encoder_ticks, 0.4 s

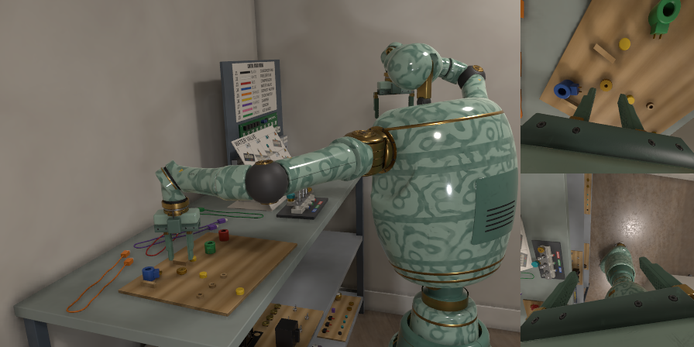R joints 139 50 -95 107 -108 135 -135, 407 -236 332, 0 0 -100, -57 -82 0, 110. L joints 107 102 -101 85 121 -103 -18, 317 663 66, 2 0 -100, -56 -83 -1, 41. Torso joints 286. Base. Camera -745 1047 537, 83 -50 -23, -53 -85 -6
3628,2617,972,3266,819,3585,513,110,3265,3204,900,3014,3427,878,1838,41,286,0,0,2048

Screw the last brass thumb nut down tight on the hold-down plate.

3628,2618,972,3267,819,3585,513,110,3243,3185,854,2992,3404,966,1790,41,286,0,0,2048
